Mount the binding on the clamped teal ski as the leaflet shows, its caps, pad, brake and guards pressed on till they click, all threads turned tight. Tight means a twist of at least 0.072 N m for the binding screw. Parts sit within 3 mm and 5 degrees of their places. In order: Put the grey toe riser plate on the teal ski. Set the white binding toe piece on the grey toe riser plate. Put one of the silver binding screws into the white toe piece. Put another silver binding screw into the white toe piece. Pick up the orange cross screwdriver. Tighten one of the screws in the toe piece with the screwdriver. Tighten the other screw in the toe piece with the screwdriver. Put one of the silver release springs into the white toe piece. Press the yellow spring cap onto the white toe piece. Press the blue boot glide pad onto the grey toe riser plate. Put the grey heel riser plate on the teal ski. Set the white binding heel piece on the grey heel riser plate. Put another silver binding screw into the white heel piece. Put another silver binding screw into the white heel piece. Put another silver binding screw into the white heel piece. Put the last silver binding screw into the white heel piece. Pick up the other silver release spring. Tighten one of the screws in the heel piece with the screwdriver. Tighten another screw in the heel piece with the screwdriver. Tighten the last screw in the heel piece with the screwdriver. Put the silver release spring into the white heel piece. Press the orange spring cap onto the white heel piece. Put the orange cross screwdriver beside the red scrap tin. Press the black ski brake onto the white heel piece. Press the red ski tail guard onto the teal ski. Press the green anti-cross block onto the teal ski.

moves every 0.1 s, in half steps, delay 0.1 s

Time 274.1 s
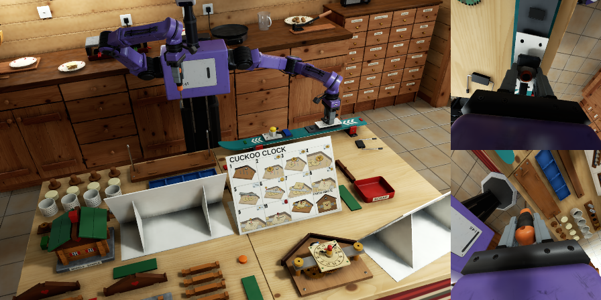C535 R439667625500600500475500403033e364632656 L613750663501600500475500597034e576703738

L500514500
L500514500
L500512500
hold
hold
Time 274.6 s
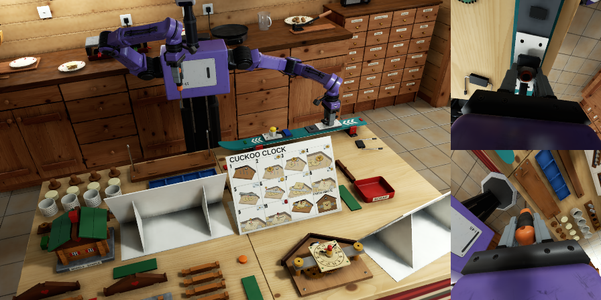C535 R439667625500600500475500403033e364632656 L613753663500600500474500597034e576704737

hold
L500500500500500500500
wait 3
L500500500500500500510
L500500500500500500506
hold
hold
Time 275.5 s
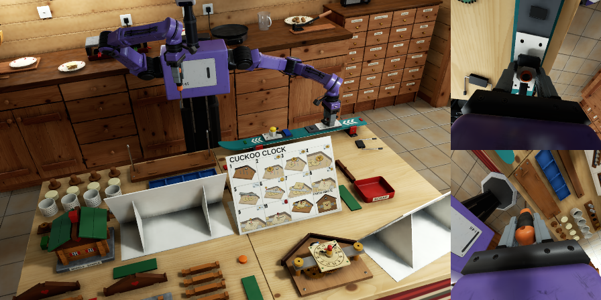C535 R439667625500600500475500403033e364632656 L613753663500600500474500597040e576704737

hold
hold
L500466500
L495436496500502500500
L477414478500506500500
L453418457501514498500
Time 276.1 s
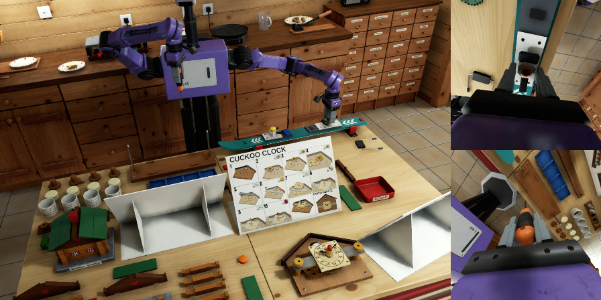C535 R439667625500600500475500403033e364632656 L612745662500600500475500597040e577701737

L428438433501518498500
L412464418500522500500
L405484410502522501500
L402494408500524503500
L402500408499524502500
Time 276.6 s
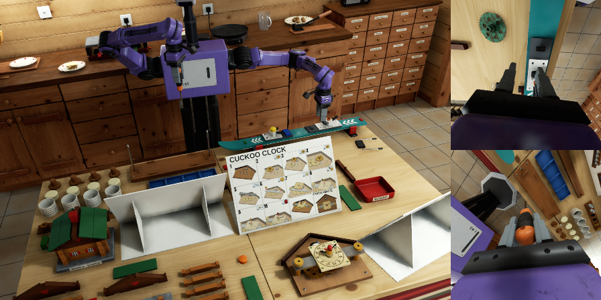C535 R439667625500600500475500403033e364632656 L596737645501600501490499599040e581688727

L400502407499524502500
L400502407500522500500
L400502407499522502500
L400502407497522500500
L401502405497524500500
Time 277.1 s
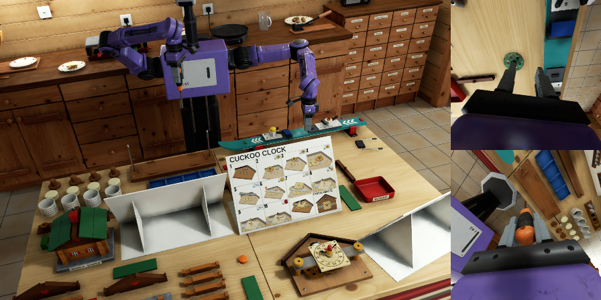C535 R439667625500600500475500403033e364632656 L577737628501600502504498600040e580673713

L401500405497524500500
L400500404499524502500
L400502404499524502500
L400504404499524502500
L403518406497524500500
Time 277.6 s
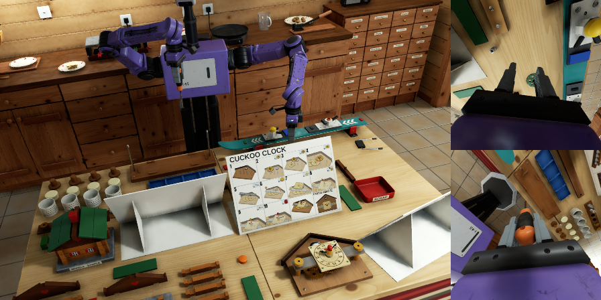C535 R439667625500600500475500403033e364632656 L557737609501600501521498598040e572661690

L408536413497524500500e437514405
L427568430497522500500e449538419
L450594450499520502500
L473602472497514500500
L490594487497508500500
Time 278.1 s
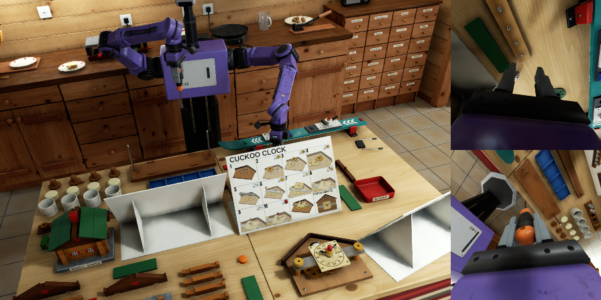C535 R439667625500600500475500403033e364632656 L541749594501600502536498593040e559664671

L499562494
L501532498
hold
hold
hold
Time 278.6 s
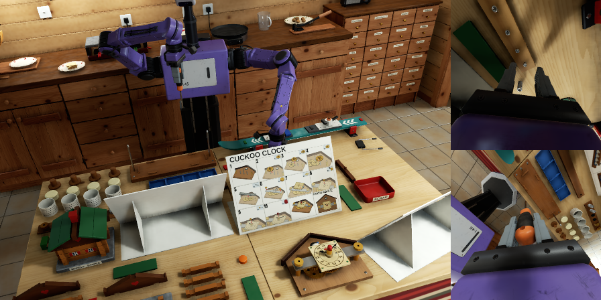C535 R439667625500600500475500403033e364632656 L540759593501600500538499592040e557670667

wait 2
L502518497499500502477
L504534495
L504540495
L502534497
L500522500
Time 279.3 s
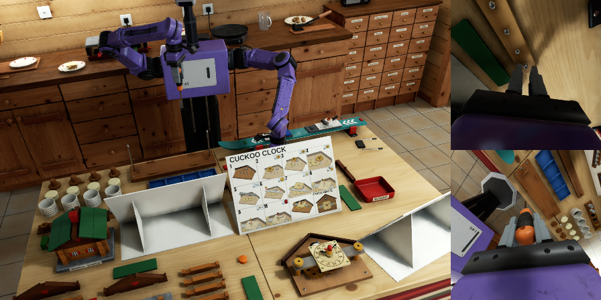C535 R439667625500600500475500403033e364632656 L541763592500600500538500592017e557672666

hold
hold
hold
L500500500
hold
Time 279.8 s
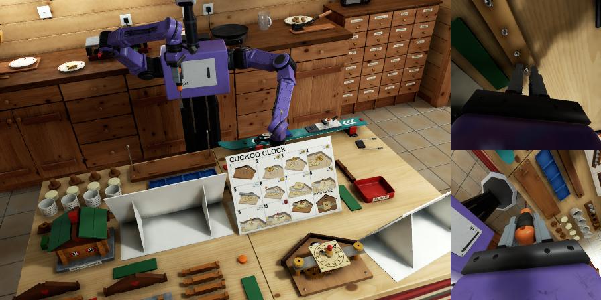C535 R439667625500600500475500403033e364632656 L541766592500600500539500592017e556673666

L500500500500500500482
hold
hold
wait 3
L500460500e510490510
L505422504500504500500
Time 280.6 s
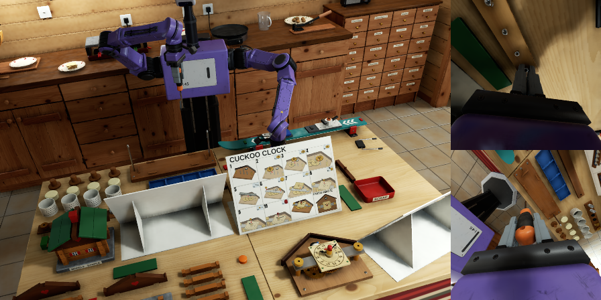C535 R439667625500600500475500403033e364632656 L541765592500600500538500592007e556673666

L522396521500528500500
L542398544500556500500
L567424571502580501500
L585454590502594501500e577504604
L597480601503602500500e577524614
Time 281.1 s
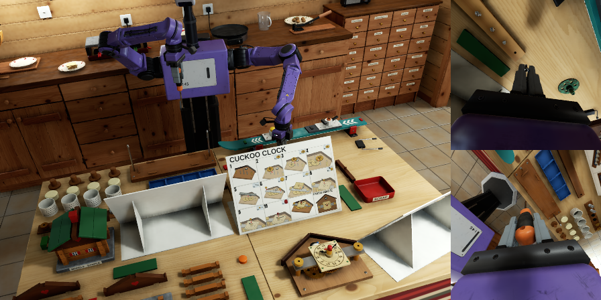C535 R438667625500600500475500403033e364632656 L548748599500600499565501576007e564666676

L600494603501604498500e569536617
L602498604501604498500
L600500606501604498500
L600500606503606500500
L602500607503606500500
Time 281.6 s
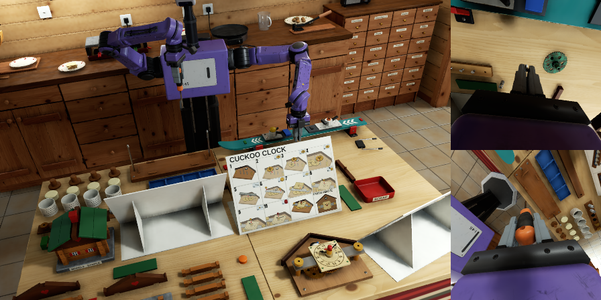C535 R439667625500600500475500403033e364632656 L569746621500600499599500513007e578673700

L602502607503606500500
L602502607501606498500
L602502607500606500500
L599504605501604498500
L587510594501592498500
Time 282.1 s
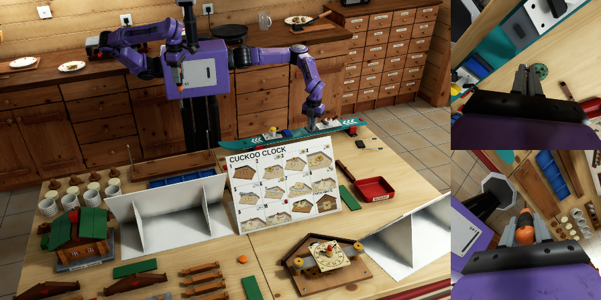C535 R439667625500600500475500403033e364632656 L591746644500600499577500436007e581687728

L572516577501576498500
L547516551503550500500
L525510527
hold
hold
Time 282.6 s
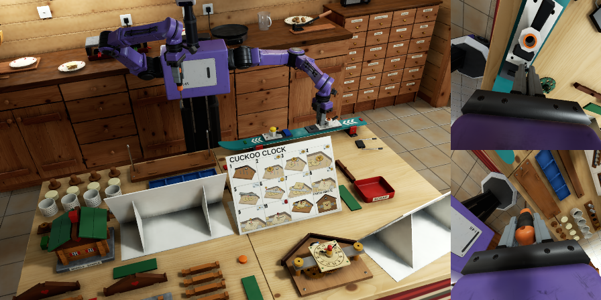C535 R439667625500600500475500403033e364632656 L601748654500600500550500413007e579692735

hold
hold
L499500502498500499500
L499502502497500498500
L497504500
L497504500496500495500
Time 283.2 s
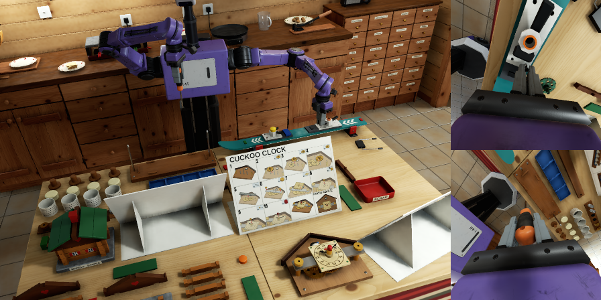C535 R439667625500600500475500403033e364632656 L601748655501600499550499413007e579692736

L497506500
L500508500
L500510500
L500512500
L500512500
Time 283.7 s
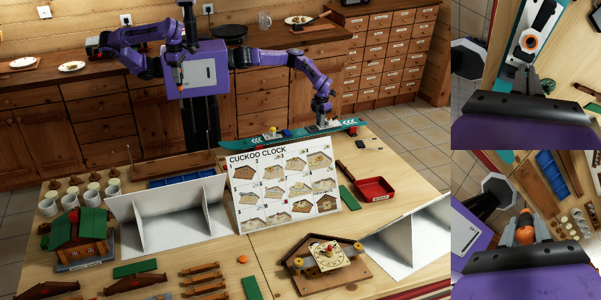C535 R439667625500600500475500403033e364632656 L601750655503600498550497413007e578693737

L500516500
L500500500
hold
hold
hold
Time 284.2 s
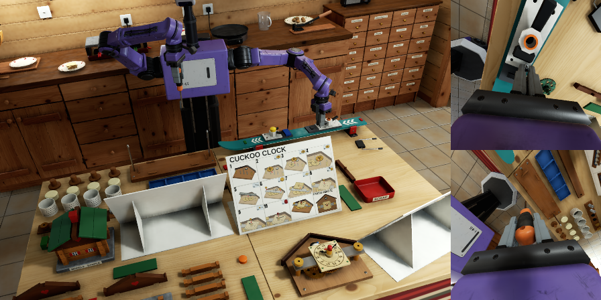C535 R439667625500600500475500403033e364632656 L601750655503600498550497413007e578693737

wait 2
L500502500
hold
L502502501
hold
L500502503
L499502504
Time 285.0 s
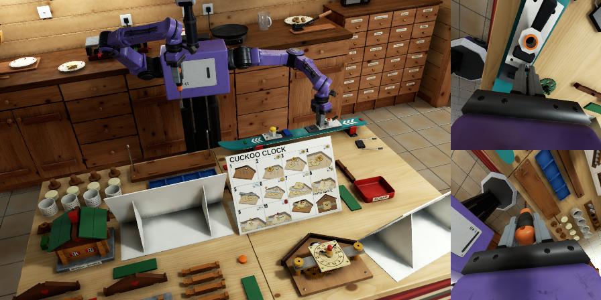C535 R439667625500600500475500403033e364632656 L601750655503600498550497413007e578693737

hold
L499500502
L498500499
hold
L498500496
L501500496
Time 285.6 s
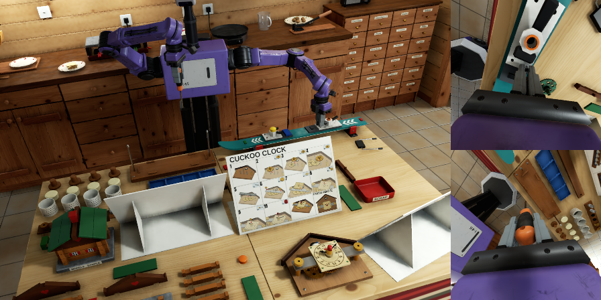C535 R439667625500600500475500403033e364632656 L600750655503600498550497413007e578693737

L502500497
L504498501
L502498504
hold
hold
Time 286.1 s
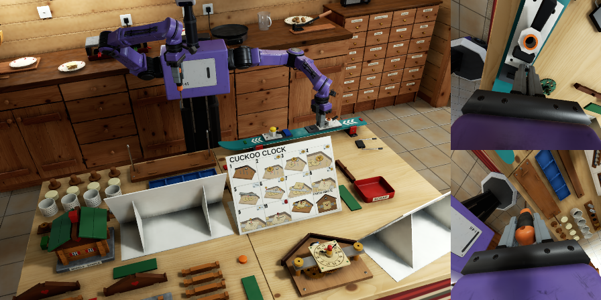C535 R439667625500600500475500403033e364632656 L601750654502600498550497413007e578693737

L499500502
hold
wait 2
L500504500
L500508500
L500510500
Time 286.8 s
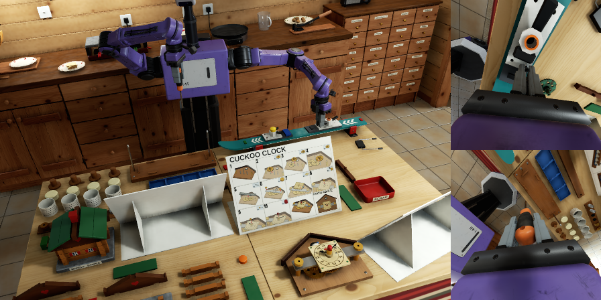C535 R439667625500600500475500403033e364632656 L601751655503600498550497413007e578693737

L500512500
L500512500
L500516500
L500500500
hold
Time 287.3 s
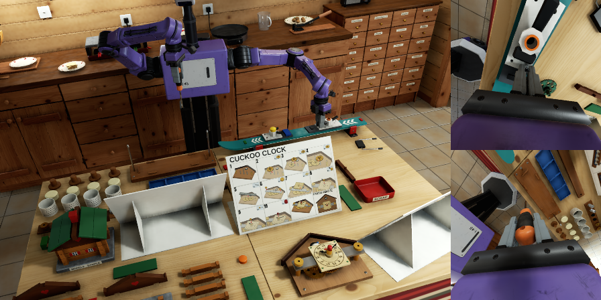C535 R438667626500600500475500403033e364632656 L600751655504600498549496413007e578693737

hold
hold
hold
hold
L500490500
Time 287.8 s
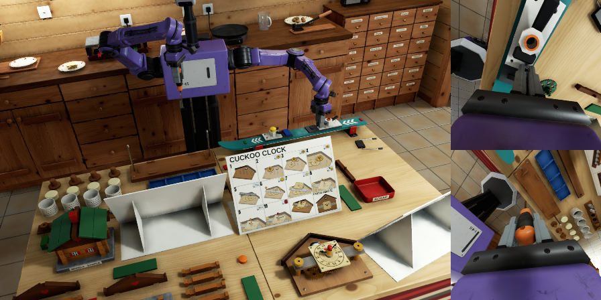C535 R439667625500600500475500403033e364632656 L601751655503600498550497413007e578693737

L500482500
L500482500
hold
hold
L500498500
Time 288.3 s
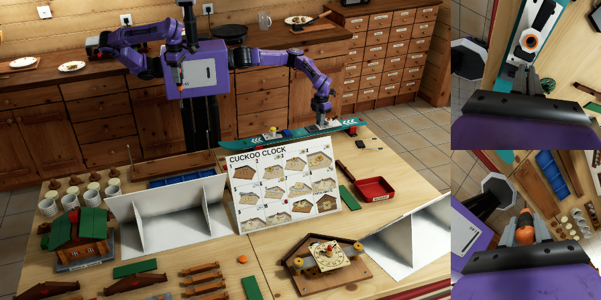C535 R439667625500600500475500403033e364632656 L601749655503600498550497413007e578693737

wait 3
L500502500497500500500
L500506500496500499500
L500510500
L500512500
L500514500
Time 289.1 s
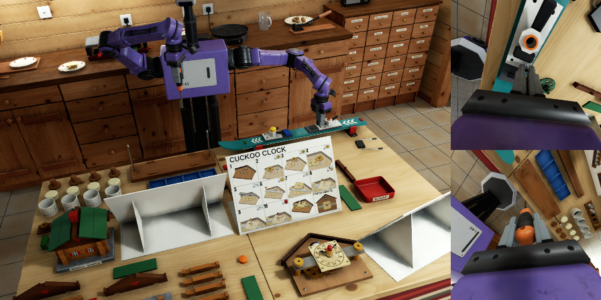C535 R439667625500600500475500403033e364632656 L601750655503600497550495413007e578693738

L500518500
L501500498500500500500
L500500500
L500500500500500503500
hold
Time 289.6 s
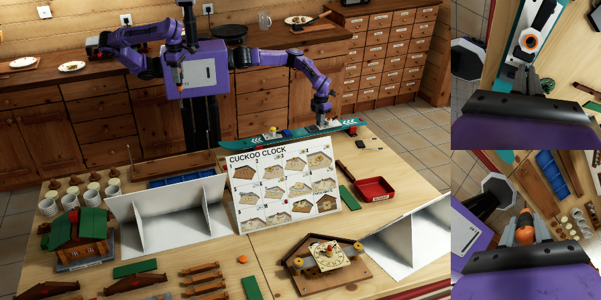C535 R439667625500600500475500403033e364632656 L601750654504600496550495413007e578693738

hold
hold
hold
L500502500
L502504501
hold
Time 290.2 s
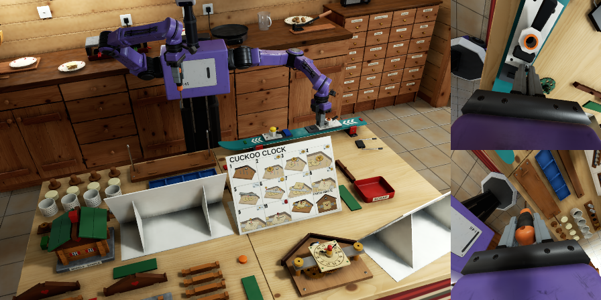C535 R439667625500600500475500403033e364632656 L601750654503600496549495413007e578694738

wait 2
L500500503
hold
L499500502
hold
L498500499
L500500497
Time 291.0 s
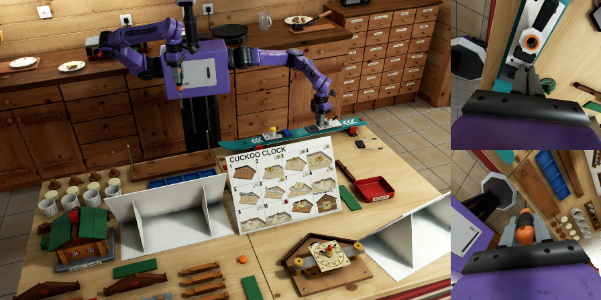C535 R439667625500600500475500403033e364632656 L600750655503600496550495413007e578694738

L501500496
L504500498
hold
L503498502
L504498505
L501500506
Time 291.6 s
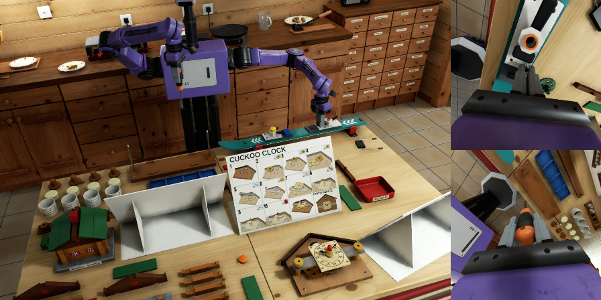C535 R439667625500600500475500403033e364632656 L601750654503600496549495413007e578693738

L498500506
L498500503
L496500499
L498500496
L499500494
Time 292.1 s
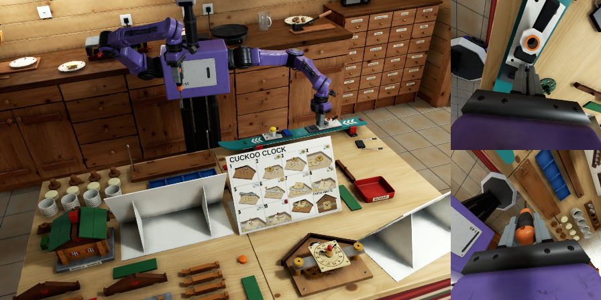C535 R439667625500600500475500403033e364632656 L600750655503600496550495413007e578694739

L504498495
L505498496
L506500502
L505500504
L504500505
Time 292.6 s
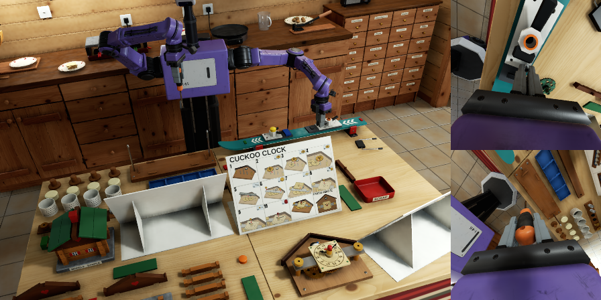C535 R439667625500600500475500403033e364632656 L601750654503600496549496413007e578693738

L502500507
L500500507
L496500505
L497500500
L500500497
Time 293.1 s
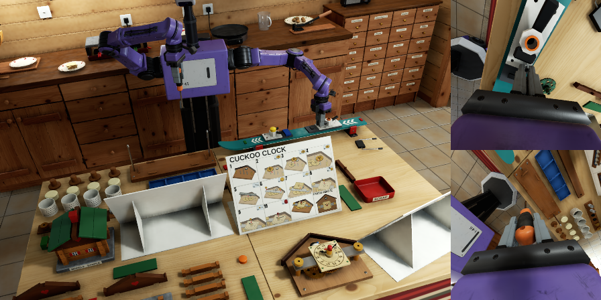C535 R439667625500600500475500403033e364632656 L601750655503600496549495413007e578694739

hold
hold
hold
hold
L500502500
L500506500
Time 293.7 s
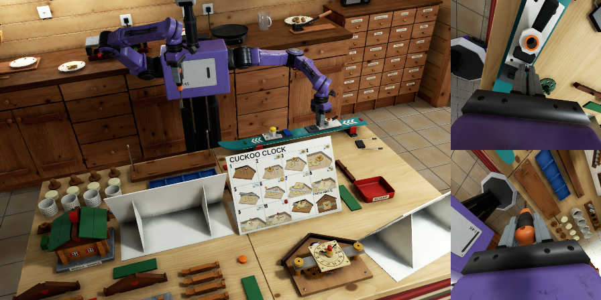C535 R439667625500600500475500403033e364632656 L601750655503600496550495413007e578694738

L500508500
L500510500
L500512500
L500512500
L500512500
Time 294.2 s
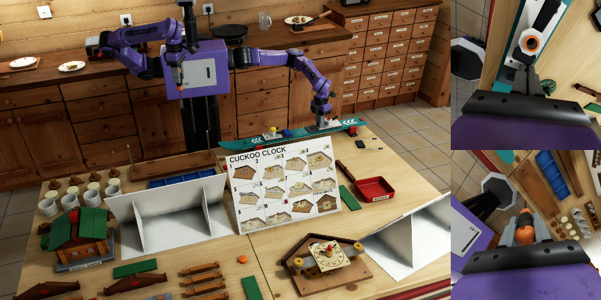C535 R439667625500600500475500403033e364632656 L601752655503600496550495413007e578694738

L500512500
L500510500
hold
hold
hold
L501502498500500500500
